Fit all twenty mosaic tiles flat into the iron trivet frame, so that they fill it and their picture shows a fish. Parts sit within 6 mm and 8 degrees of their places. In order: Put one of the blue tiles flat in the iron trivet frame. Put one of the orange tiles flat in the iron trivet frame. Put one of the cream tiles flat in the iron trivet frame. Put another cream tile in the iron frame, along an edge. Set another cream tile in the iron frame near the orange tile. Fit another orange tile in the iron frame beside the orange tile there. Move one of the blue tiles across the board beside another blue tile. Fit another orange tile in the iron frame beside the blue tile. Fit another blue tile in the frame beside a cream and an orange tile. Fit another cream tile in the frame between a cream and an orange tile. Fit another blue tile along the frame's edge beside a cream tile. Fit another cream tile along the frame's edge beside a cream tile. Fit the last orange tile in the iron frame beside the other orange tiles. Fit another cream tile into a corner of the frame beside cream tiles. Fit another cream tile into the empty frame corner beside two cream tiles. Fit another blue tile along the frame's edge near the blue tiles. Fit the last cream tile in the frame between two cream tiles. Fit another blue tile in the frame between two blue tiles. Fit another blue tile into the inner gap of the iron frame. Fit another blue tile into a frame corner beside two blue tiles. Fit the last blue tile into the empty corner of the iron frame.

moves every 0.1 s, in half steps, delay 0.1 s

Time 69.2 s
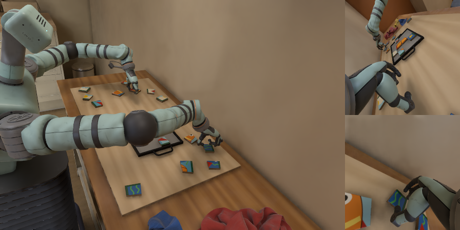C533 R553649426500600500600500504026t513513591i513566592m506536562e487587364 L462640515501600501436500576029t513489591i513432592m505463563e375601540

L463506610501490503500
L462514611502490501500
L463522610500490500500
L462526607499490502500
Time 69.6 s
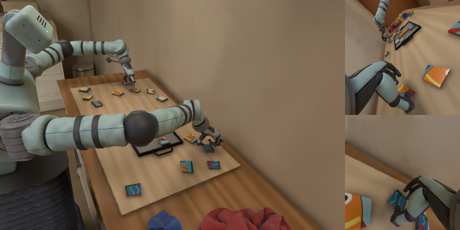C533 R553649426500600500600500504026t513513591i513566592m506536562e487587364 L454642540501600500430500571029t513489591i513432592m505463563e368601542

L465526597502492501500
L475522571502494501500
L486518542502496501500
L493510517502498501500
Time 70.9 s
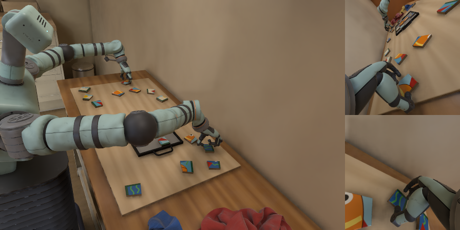C533 R553650426500600500600500504026t513513591i513566592m506536562e487587364 L446650564500600500425500566029t513489591i513432592m505463563e369606542

Rt501505500i501495500
R496500498
Ri501495500
Ri500500499
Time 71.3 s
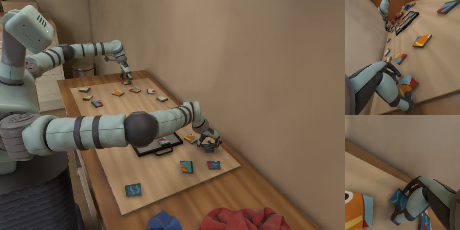C533 R553651426500600500600500504021t514516591i514563592m506536562e487588364 L446650564500600500425500566029t513489591i513432592m505463563e369606542

Rt499498499i500498499
Rt499501499i500495499m500500499
Rm500500497
R499496497t500503499
Rt501504499i501495499m500500497
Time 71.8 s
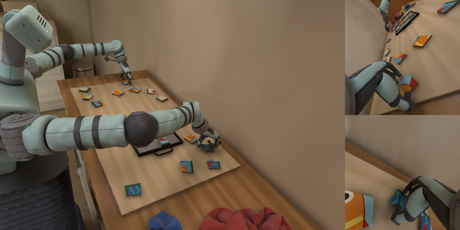C533 R553651426500600500600500504020t513515591i514561591m506536560e487588364 L446650564500600500425500566029t513489591i513432592m505463563e369606542

R499496497t501505499i501495499m500500498
R498494499t501504499i501495499m500500497
R498492499t500504499i500496499
R496490498t500502501i500497501m500500505
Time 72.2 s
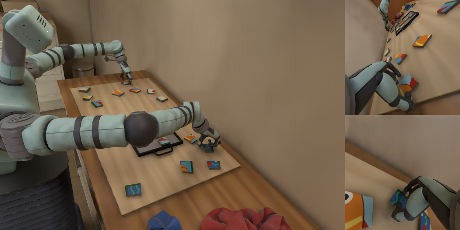C533 R553651426500600500600500504013t514520590i515555590m506536557e487588364 L446650564500600500425500566029t513489591i513432592m505463563e369606542

R497490496t500503501i500497502
Rt500503501i500497502
Rt501504500i501496500
Rt501504500i501495500
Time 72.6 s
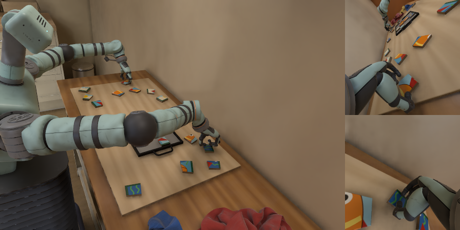C533 R553650426500600500600500504007t514524591i515552592m506536562e487587364 L446650564500600500425500566029t513489591i513432592m505463563e369606542

Rt501504500i501495500
Rt500503500i500495500
Rt500503500i500495500
Rt500503500i500496500
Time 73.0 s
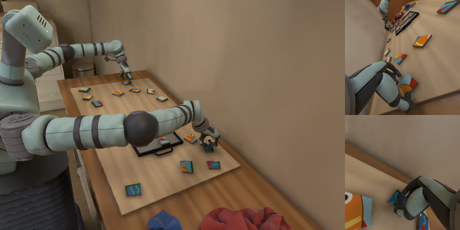C533 R553650426500600500600500504001t515528591i516546592m506536563e487587364 L446650564500600500425500566029t513489591i513432592m505463563e369606542

Rt500501500i500501500
R497496496500492500500t500495500i499511500
R496494495500484500500t499489500i498517500
R496494495502486501500t499485500i498520499
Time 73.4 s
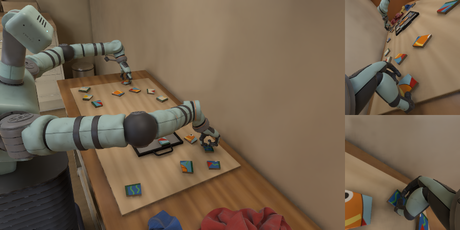C533 R553650425500600500600500508003t515527591i515549592m506536563e487587364 L446650564500600500425500566029t513489591i513432592m505463563e369606542

Rt497486500i498515499
Rt498491500
Rt499495500
hold
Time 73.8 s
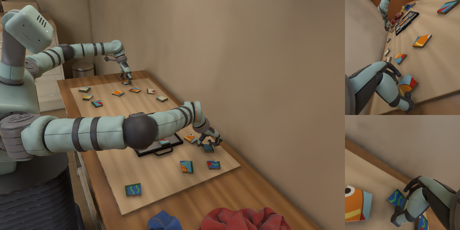C533 R552650425500600500599500513026t512512591i513567591m506536563e487588362 L446650564500600500425500566029t513489591i513432592m505463563e369606542

hold
R499496497
R500496496
hold
hold
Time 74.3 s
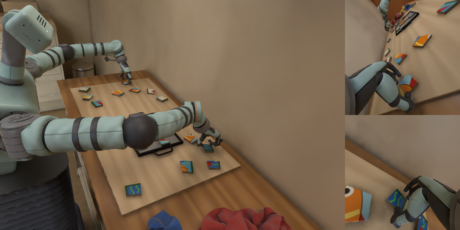C533 R553649425500600500599500513028t513511591i513568591m506536563e487588362 L446650564500600500425500566029t513489591i513432592m505463563e369606542

R496508498
R496516498498498499500
R498514499
R498508499
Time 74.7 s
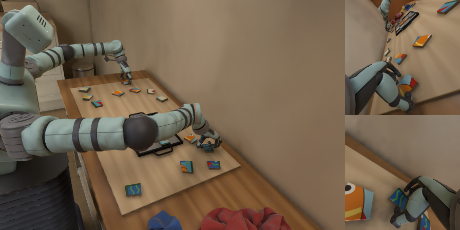C533 R553652425500600499599500514028t513511591i513568591m506536563e487589362 L446650564500600500425500566029t513489591i513432592m505463563e369606542

R496502498
hold
hold
Rt500503500i500497500
Rt501506499i501495500
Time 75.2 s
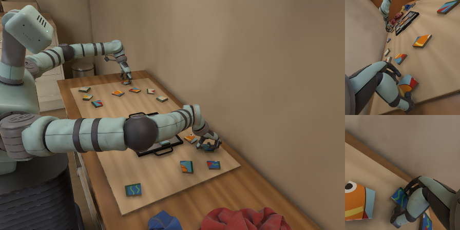C533 R552653425500600499599500514028t513511591i513568591m506536563e487589362 L446650564500600500425500566029t513489591i513432592m505463563e369606542

hold
Rt501504500i501495500
Rt500499500i500499500
Rt500501500i500497499m500500498
Rt500504499i501495498m500500497
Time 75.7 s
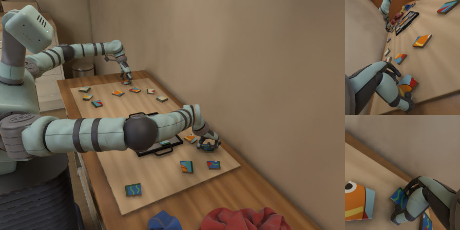C533 R552653425500600499599500514023t513514591i514564592m506536563e487589362 L446650564500600500425500566029t513489591i513432592m505463563e369606542

Rt500505499
Rt501506499i501494499m500500497
R498494499t500506499m500500497
R498492499i500494499
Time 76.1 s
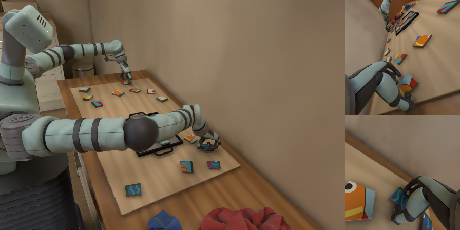C533 R553653425500600499599500514021t513515590i514562591m506536559e487589362 L446650564500600500425500566029t513489591i513432592m505463563e369606542

R497490496m500500497
R497488496
R498484499
R496478498501502498500m500500498
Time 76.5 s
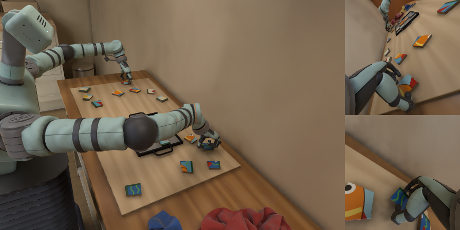C533 R553651425500600499599500514021t513516591i514562591m506536556e487589362 L446650564500600500425500566029t513489591i513432592m505463563e369606542

R486472488501506498500
R475470475500512500500
R457470458499522502500m500501498
R439470444500532500500
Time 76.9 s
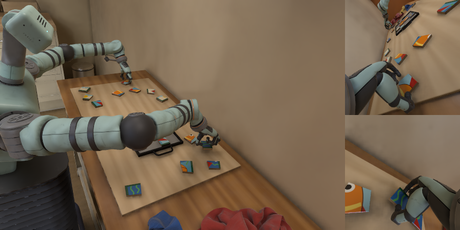C533 R549646422501600500600499506021t513516591i514562591m506536554e486585358 L446650564500600500425500566029t513489591i513432592m505463563e369606542

R431480435500536500500e484464455
R427492433499538502500e481470460
R425496432499538502500e482476463
R428500431499538502500
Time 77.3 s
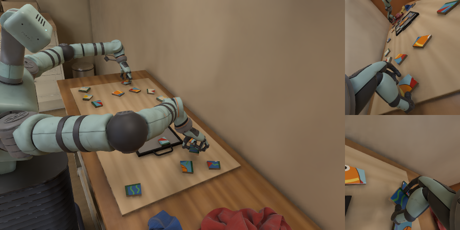C533 R534643408501600500598499479021t513516591i514562591m506537553e482577347 L446650564500600500425500566029t513489591i513432592m505463563e369605541

R430498432499540502500
R429496434499538502500
R428502436498536504500
R435508440498534504500
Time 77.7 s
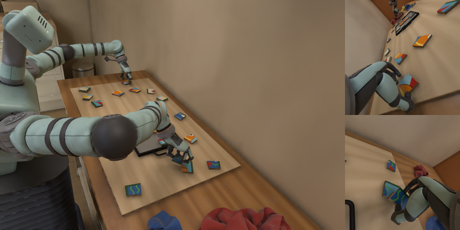C533 R518643394501600501588499453021t513516591i514562591m506537553e477574337 L446650564500600500425500566029t513489591i513432592m505463563e369606542

R452514454499526502500
R470516472499518502500
R485510485
R494502494
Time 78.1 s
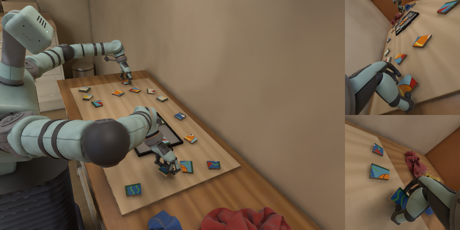C533 R509646385501600500579500438021t513516591i514562591m506537553e474573332 L446650564500600500425500566029t513489591i513432592m505463563e369606542

hold
hold
R498506499
R498516499
R498520499
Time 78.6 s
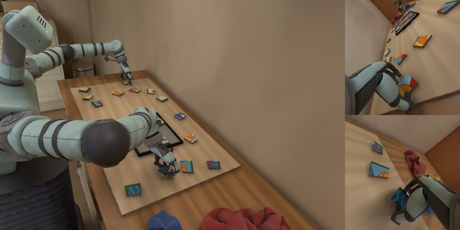C533 R509647385500600500579500438021t513516591i514562591m506537553e475574332 L446650564500600500425500566029t513489591i513432592m505463563e369606542

R498520499
R498514499
R499508497t501505499i501495499
Rt500502500i500498500
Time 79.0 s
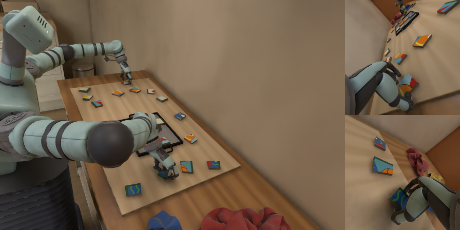C533 R509652385500600500579500438021t513516591i514562591m506537553e476575334 L446650564500600500425500566029t513489591i513432592m505463563e369606542

Rt500499500i500501500
Rt500498500i500501500
R498498499t500498500i500502500
hold
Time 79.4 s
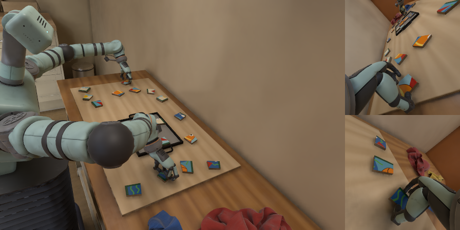C533 R509653385500600500579500438023t513514591i513564592m506537553e476576334 L446650564500600500425500566029t513489591i513432592m505463563e369606542

R498496499t500499500
R498484499
R498476499m500499505
R496482498
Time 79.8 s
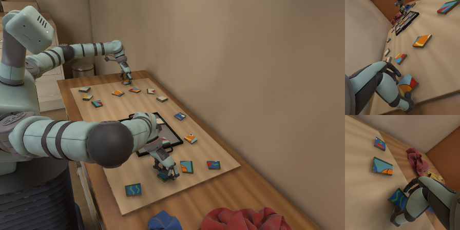C533 R509651385500600500579500438025t513513591i513565592m506537553e476575334 L446650564500600500425500566029t513489591i513432592m505463563e369606542

Rm500500505
Rm499500505
Rm499500505
hold
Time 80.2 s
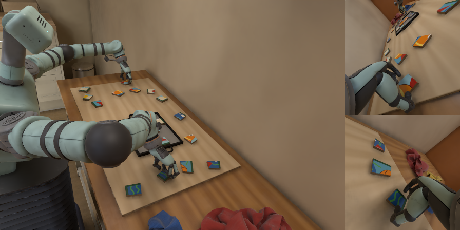C533 R509650385500600500579500438025t513513591i513565592m505536559e475575333 L446650564500600500425500566029t513489591i513432592m505463563e369606542

Rm500500502
R504490502500496500500t499497500i499503500 L497490494500496500500t500501500i500499500
R511480506500488500500 L497478489500488500500
R521472511500476500500t500498500 L496472482500474500500
